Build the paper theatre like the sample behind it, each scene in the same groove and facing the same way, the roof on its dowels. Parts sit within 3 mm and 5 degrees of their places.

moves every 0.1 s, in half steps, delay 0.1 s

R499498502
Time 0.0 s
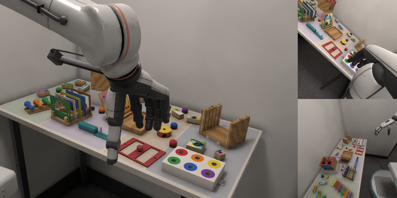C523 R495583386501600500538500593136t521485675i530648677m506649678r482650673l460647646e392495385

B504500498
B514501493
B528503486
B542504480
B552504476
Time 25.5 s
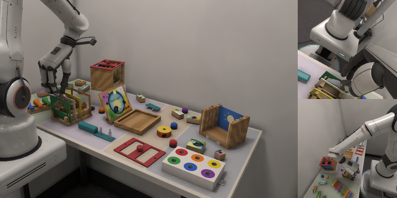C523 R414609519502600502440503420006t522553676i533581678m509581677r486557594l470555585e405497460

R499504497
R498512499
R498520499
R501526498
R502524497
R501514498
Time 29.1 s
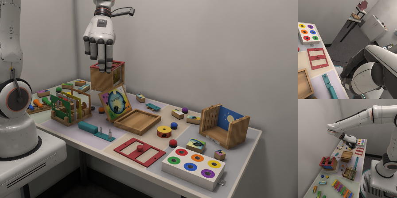C523 R472578504497600500517501401000t522559675i533576677m509575677r486559584l469557576e408495451

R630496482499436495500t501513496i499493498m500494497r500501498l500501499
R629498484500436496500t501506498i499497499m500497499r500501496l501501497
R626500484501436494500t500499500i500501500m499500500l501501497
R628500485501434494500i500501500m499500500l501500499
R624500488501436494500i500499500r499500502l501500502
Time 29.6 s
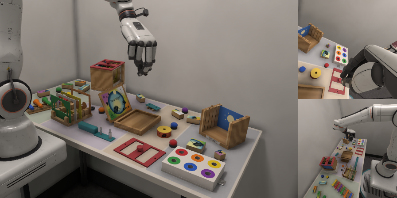C523 R507578500498600498570500428000t522560675i533576678m508574677r486560581l469558574e411495449

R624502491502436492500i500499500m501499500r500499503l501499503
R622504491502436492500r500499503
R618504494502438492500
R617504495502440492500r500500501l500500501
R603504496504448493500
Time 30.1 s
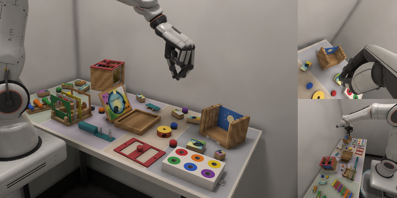C523 R537578498500600497597499475000t522559676i533575678m509574678r486559585l470557577e417496449

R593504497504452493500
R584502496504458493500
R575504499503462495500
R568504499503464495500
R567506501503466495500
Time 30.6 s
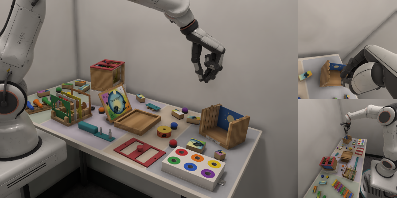C523 R562580498503600499598498518000t522559676i533575678m509574678r486559585l469557577e433501451

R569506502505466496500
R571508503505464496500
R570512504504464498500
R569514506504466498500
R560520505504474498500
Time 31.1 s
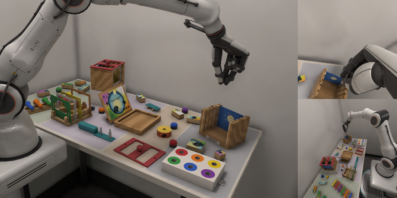C523 R581582499504600501587496550000t522559676i533575678m509574678r486559585l469557577e452512452

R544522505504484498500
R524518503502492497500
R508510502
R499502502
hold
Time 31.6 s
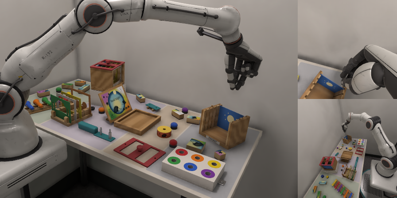C523 R591587500505600502579495561000t522559676i533575678m509574678r486559585l469557577e464523452

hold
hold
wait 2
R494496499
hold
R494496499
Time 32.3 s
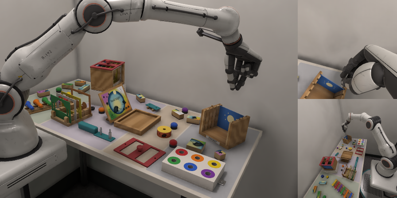C523 R591587500505600502579494561000t522559676i533575678m509574678r486559585l469557577e464523452

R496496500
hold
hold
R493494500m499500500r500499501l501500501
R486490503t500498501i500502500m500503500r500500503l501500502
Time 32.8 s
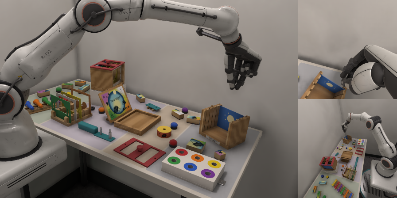C523 R591587500505600502579494561000t522559676i533575678m509574678r486559585l469557577e463522452

R468486511500502500500t499494501i500504500m500506500r500498507l501499506
R445486518500508500500t499493501i500505500m500506500r500499507
R426490523500518500500r500499504l500498504
R417494525499526502500t500498500r500500502l500499502
R418498523499528502500
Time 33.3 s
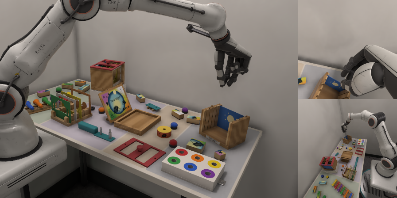C523 R578585504505600503584494553006t521552677i533580678m509580678r486557593l470555584e448510453

R422500521497530501500
R427500517496530502500
R431500517498530503500
R432502516498530503500
R431502514498530503500
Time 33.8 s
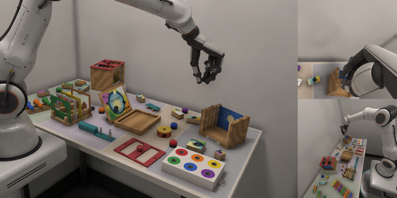C523 R558585510505600501596495527007t521552677i533581678m509580678r486557594l470555585e431501453

R424502515498534503500
R419504514496538502500
R406506516496546502500
R394506518498552503500
R382506518498558503500
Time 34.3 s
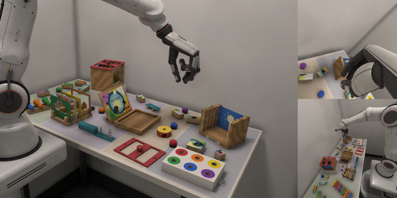C523 R539587514503600500600497496007t521552677i533581678m509580678r486557594l470555585e421498453

R373508517498564503500
R368510519498566503500
R370512515497566505500
R366516513499568506500
R365516512499568506500
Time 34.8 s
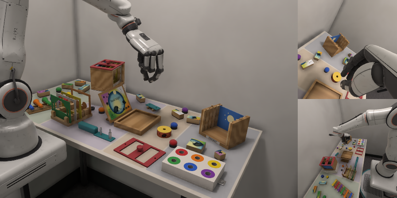C523 R501590519503600500577498436007t521552677i533581678m509580678r486557594l470555585e412497457

R364516509499568506500
R368516510500566507500
R368518507500568507500
R365520503500570507500
R366522502501568505500
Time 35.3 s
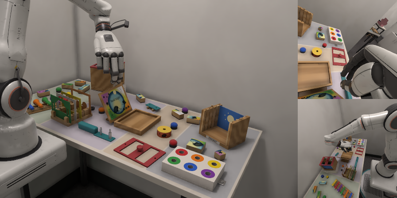C523 R469594522502600501530500405007t521552677i533581678m509580678r486557594l470555585e411498462

R368522498501568505500
R368524495503568507500
R369526494503568507500
R380528491501560505500
R397528489501552505500
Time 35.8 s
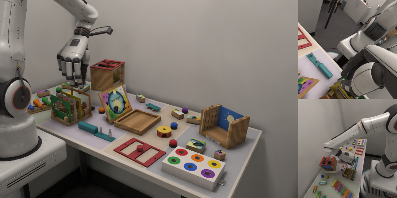C523 R433601521503600502467503406007t521552677i533581678m509580678r486557594l470555585e407497463

R420528489504538505500
R446524493504522505500
R472518497503510507500
R489514498501504505500
R500506500
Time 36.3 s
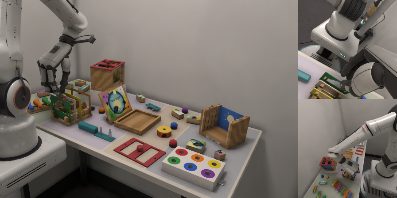C523 R414609519503600502441503420007t521552677i533581678m509580678r486557594l470555585e405496459

hold
hold
hold
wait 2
R504500498
hold
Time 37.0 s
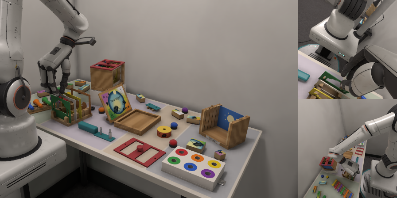C523 R414609519501600502440503420007t521552677i533581678m509580678r486557594l470555585e405496460

hold
hold
R501506498
R501514498
R499524497
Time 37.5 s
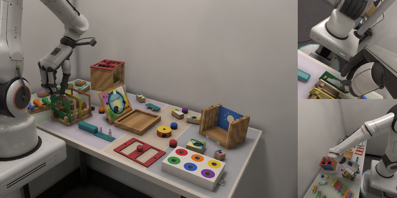C523 R414611519501600502440503420007t521552677i533581678m509580678r486557594l470555585e405497460

R499530497
R501526498500500500500
R501516498
R501506498
hold
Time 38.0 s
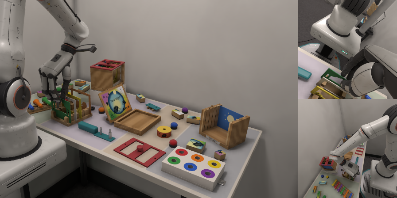C523 R414617519502600502440502420007t521552677i533581678m509580678r486557594l470555585e406498463

hold
Rt500505500i500496500m500496500
hold
Rt500505500i500496500m500495500
Rt501500500i500495500m500496500
Rt501505498i499498499m500498499r500500499l501500499
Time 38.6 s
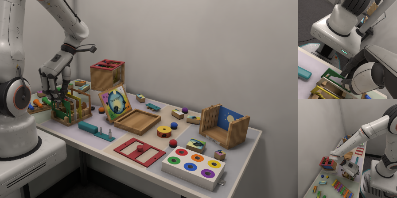C523 R414617519502600502440503420000t521556677i534577678m509577678r486557594l470555585e406498463

Rt501512496i499496498m500497498r500500496l501501496
Rt502518493i498495497m500495496
Rt502516494r500500496l501501496
Ri499493498m499493497r500500496l501501496
Rt501514496r499500496
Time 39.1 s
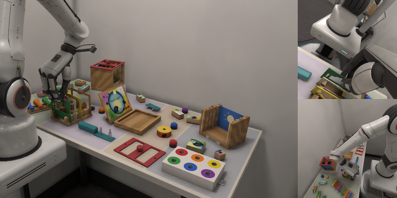C523 R414617519501600502440503420000t521558676i533577678m509577677r486557589l470556580e406498463

Rr499501496l500501497
Ri498493497r500501496l500501497
R501500498
R501496498r500501496l500501497
R501488498
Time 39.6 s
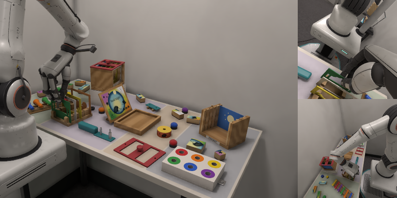C523 R414617519501600502440503420000t521558676i533576678m509576678r486558583l470558575e406498463

R501476498
R501466498r499502498l500501499
R500462500
R500464500
R501474498
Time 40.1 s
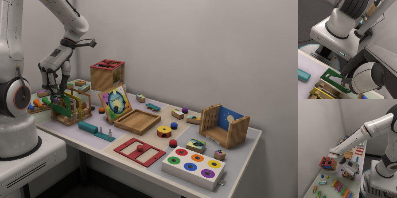C523 R414609520501600503440503420000t521558676i533576678m509576678r486560580l469560573e405496459

hold
hold
hold
R501498498
hold
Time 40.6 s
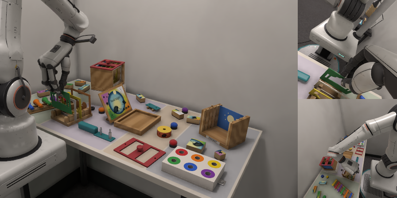C523 R414607519501600502440503420000t521558676i533576678m509576678r486560580l469560573e405496459

R501492498
R502482497
R510462492
R522444483500498500500
R547434468500492500500
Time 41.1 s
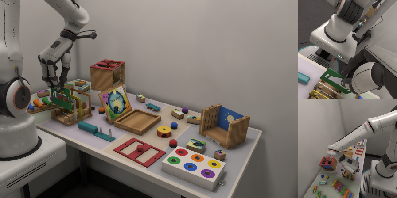C523 R416599518501600503441503419000t521558676i533576678m509576678r486560580l469560573e404495454

R574432454497482501500
R595442447497470501500
R609458446496458500500
R618470447496450500500
R619476453495446497500
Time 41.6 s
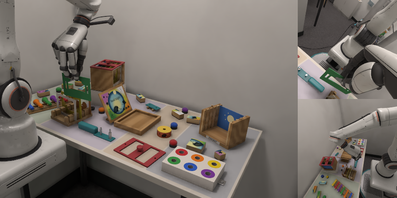C523 R438586505499600503464503407000t521558676i533576678m509576678r486560580l469560573e404494447

R622480456495444497500
R623486462495442497500
R628488465496438495500
R629490468498438496500
R629492472498436496500
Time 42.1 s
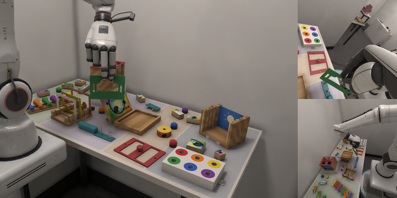C523 R472581495498600501518501402000t521558676i533576678m509576678r486560580l469560573e404494444

R628494477499436495500
R631494480499434495500
R626494484499436495500
R627496490500434493500
R628496493501434494500
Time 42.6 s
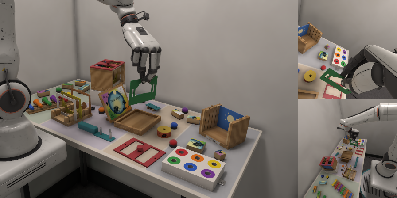C523 R507580489497600498571500429000t521558676i533576678m509576678r486560580l469560573e405494443

R629498495501434494500i499494498m499492496r500501499
R628498500502434492500
R619500504502438492500
R613500507502444492500
R598500507504450493500
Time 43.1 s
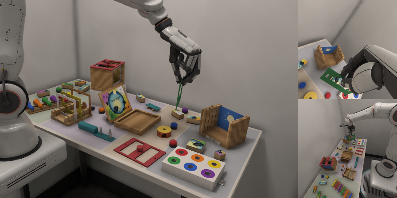C523 R540580489499600497598500482000t521558676i534577678m508576678r486561579l469560572e415495446

R589500507504454493500
R582500507504460493500
R575502510503464495500
R574502512503462495500
R571504514503464495500
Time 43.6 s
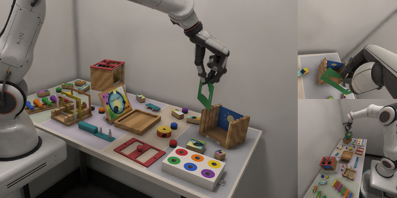C523 R566581492502600498597498525000t521558676i534577678m508576678r486561579l469560572e436502449

R571504517503464495500
R575506519504462498500
R573510523504464498500
R566512523504470498500
R552516522504478498500
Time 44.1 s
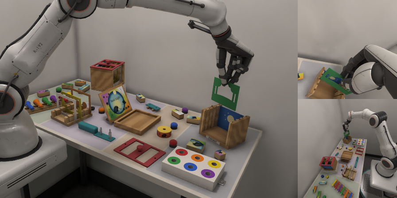C523 R585583498503600500583498555000t521558676i534577678m508576678r486561579l469560572e458517452

R541518517502484497500
R523516509
R508510502
R500502500504500498500
R497500501
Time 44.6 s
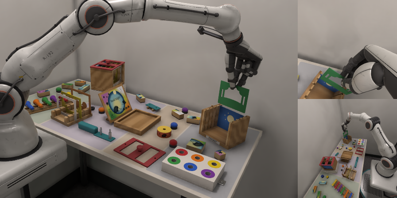C523 R591586500504600501579497561000t521558676i534577678m508576678r486561579l469560572e465524453

hold
hold
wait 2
R493496500
Rt501514495i498493497
hold
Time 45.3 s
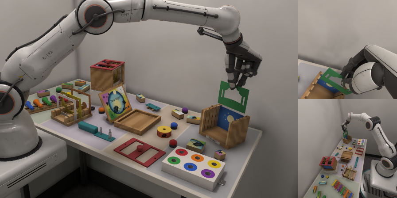C523 R591587500505600502579495561000t521558676i534577678m508576678r486561579l469560572e464523453

hold
R497504501
R497512501
R497516501
R498512499
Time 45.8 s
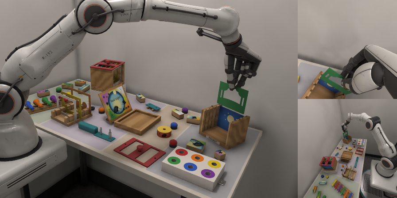C523 R591589501504600502579496561000t521558676i533576678m508576678r486561579l469560572e464523453

R498510499
R497512498
R496514500
R497512501
R497504501
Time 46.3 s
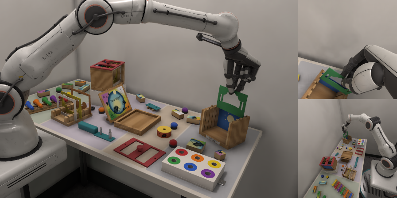C523 R591593501504600502579496561000t521558676i533576678m508576678r486561579l469560572e465524453

R497500498
hold
hold
R497508501
R497522501
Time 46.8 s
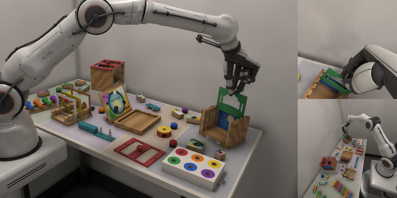C523 R591594501505600502579495561000t521558676i533576678m508576678r486561579l469560572e464524453

R496544500502498501500
R496560500
R496568500
R497564501
R496548500
